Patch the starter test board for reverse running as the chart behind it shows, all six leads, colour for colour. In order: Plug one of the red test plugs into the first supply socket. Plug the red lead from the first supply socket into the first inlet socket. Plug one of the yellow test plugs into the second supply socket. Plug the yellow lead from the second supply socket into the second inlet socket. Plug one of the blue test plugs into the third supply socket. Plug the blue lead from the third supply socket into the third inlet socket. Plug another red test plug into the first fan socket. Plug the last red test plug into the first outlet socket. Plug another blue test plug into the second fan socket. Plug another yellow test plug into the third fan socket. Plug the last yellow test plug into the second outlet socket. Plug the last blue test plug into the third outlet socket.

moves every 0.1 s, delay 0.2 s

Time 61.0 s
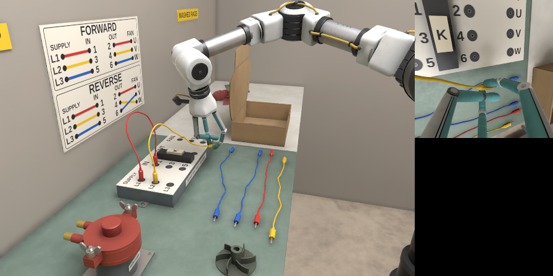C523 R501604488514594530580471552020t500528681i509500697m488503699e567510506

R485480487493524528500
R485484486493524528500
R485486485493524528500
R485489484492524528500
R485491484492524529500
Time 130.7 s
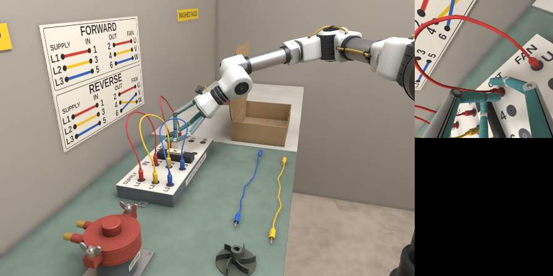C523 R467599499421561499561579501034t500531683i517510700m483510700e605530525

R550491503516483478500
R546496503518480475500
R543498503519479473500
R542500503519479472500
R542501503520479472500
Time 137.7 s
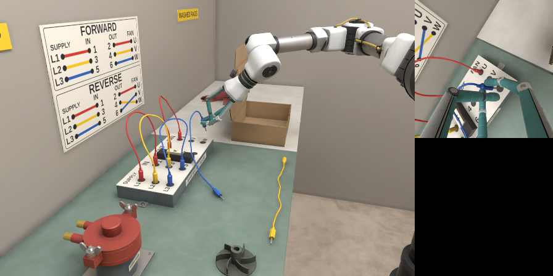C523 R495593514435570529568571479020t500528681i510501699m489503699e623525526

R485521504
R493515502
hold
R500502499
hold
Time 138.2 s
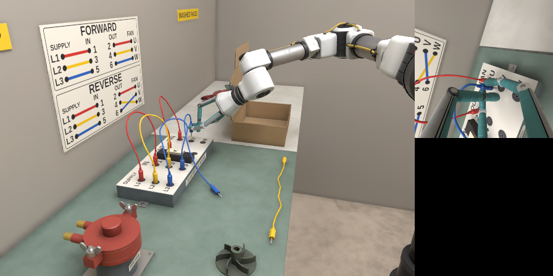C523 R486600518428559536547580463020t500528681i510501699m489503699e616528526

hold
hold
R501503498502500500500
R501506497504500500500
R501509497
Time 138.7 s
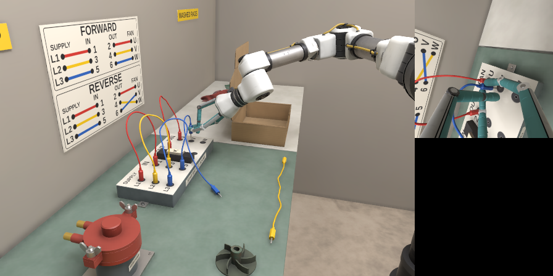C523 R486600518428559536547580463020t500528681i510501699m489503699e615528526

R501509498
R501509499
R502509499501502500500
R501509497500508500500e484500498
R500508496500515500500
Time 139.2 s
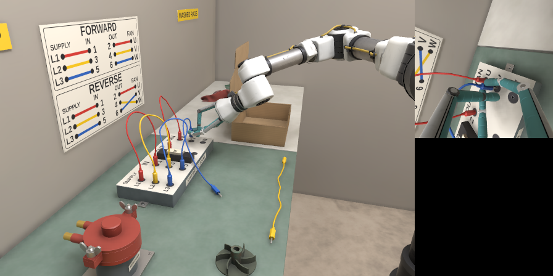C523 R486604518428558538547581466020t500528681i510501699m489503699e614529526

R498507494500520500500
R498508495500521500500
R499506496500516499500
hold
hold
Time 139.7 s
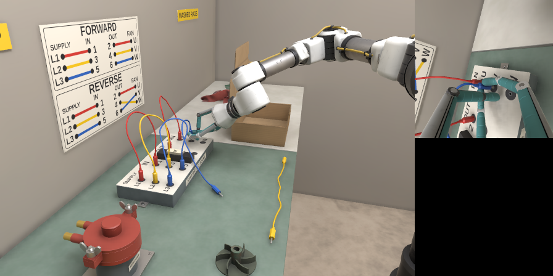C523 R486607517436557551539582458020t500528681i509496698m489498698e602530524

hold
hold
Ri496503499m504501499
Ri507504499m492505499
Ri507504498m493504498
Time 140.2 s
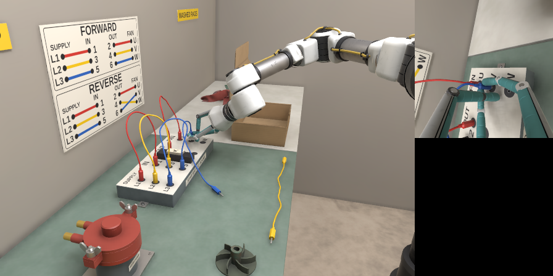C523 R486608517440558555537581455020t500528681i509497698m489499698e598530523

Ri507504498m493504498
Ri508507501m494506501
Ri504507503m498506503
Ri501507503m501505503
Ri498504502m503502502
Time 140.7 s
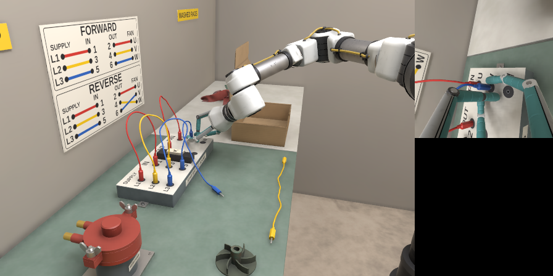C523 R486608517441558555537581454031t500528681i518502696m481504696e598530523

Ri497502501
hold
Rm501501500
hold
hold
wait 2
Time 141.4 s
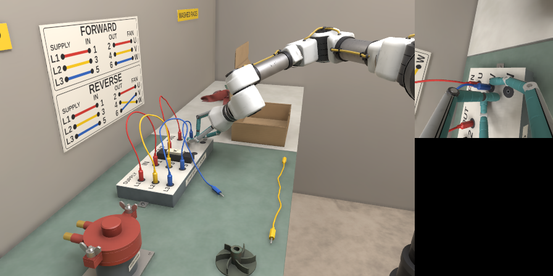C523 R486608517441558555537581454032t500528681i517510700m483510699e598530523

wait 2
R498485501501499499500
R495473504502497497500
R489467509503496495500e504485501
R485472512503496495500e499486499
R487484511502497496500
R492496506
R498503502
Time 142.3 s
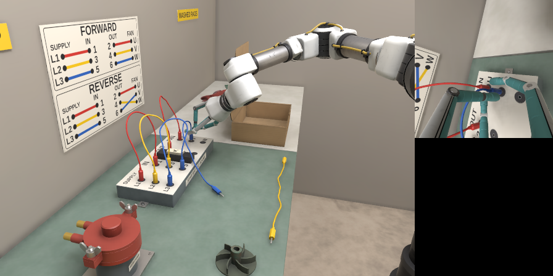C523 R483600520441559555542580458032t500528681i517510700m483510699e598526523

R500506500
R500507499
R500507499t500498501
R501508498t500497502
R502511498
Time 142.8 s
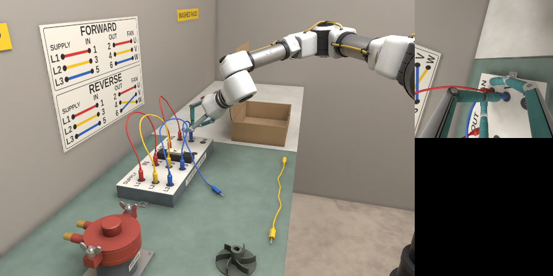C523 R481600522442560554544580459033t500529680i517510700m483510699e598526523

R503513498t500499502
R503514498t500503501
R502514499t500507500
hold
hold
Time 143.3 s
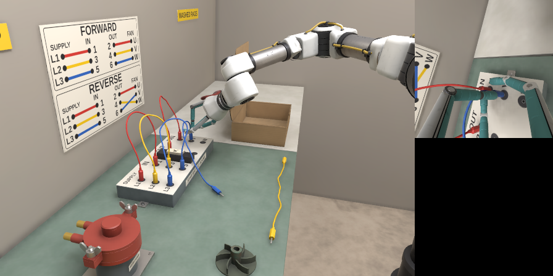C523 R482601521441560554544580459029t500522684i517510700m483510699e598527523

Rt500506498
hold
hold
hold
R502499499
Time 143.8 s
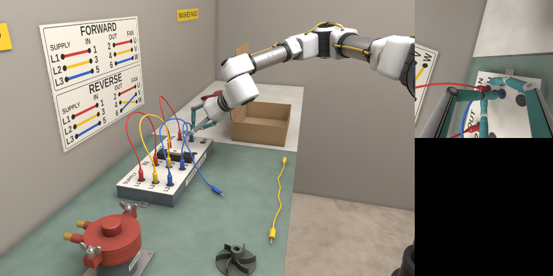C523 R483602520441560554544580459030t500525684i517510700m483510699e598527523

R506488496
R518478485501500499500
R533471473502498498500t500504499e520488505
R544473469503491491500
R546483474505483483500t500501500
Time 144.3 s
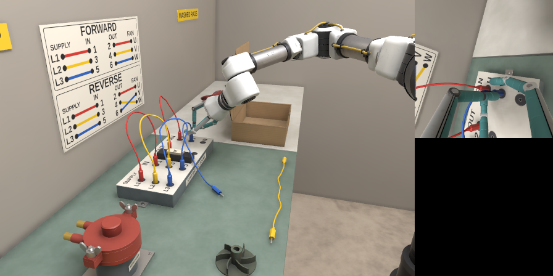C523 R485599519442561554545579459033t500528683i517510700m483510699e601526524

R544492483507478477500
R541496488508475474500
R538498490508474473500
R537500491507473472500
R536501491507473472500
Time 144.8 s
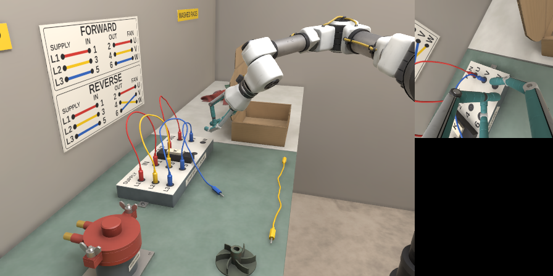C523 R502594510446570546569569477034t500530683i517510700m483510699e612523526

R536501491507473472500e516497501
R536502491508473472500e510497500
R537503490508473472500e506496499
R538506489508473472500e503497499
R539508489508473472500
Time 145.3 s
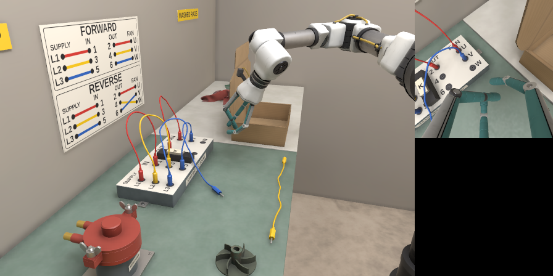C523 R517596506461585536592537513034t500530683i517510700m483510699e620521526

R539510489508473472500
R540512489508473472500
R541514488507473472500
R542516488508473472500
R543518487508473472500e484498498
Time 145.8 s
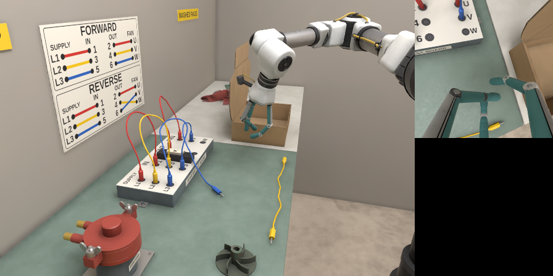C523 R536601501485592535584493554034t500530683i517510700m483510699e619520526

R544520487508474472500e480498498
R543520487508474472500e477498497
R542520488507475473500e476500496
R536516489506479478500
R528512491505484483500
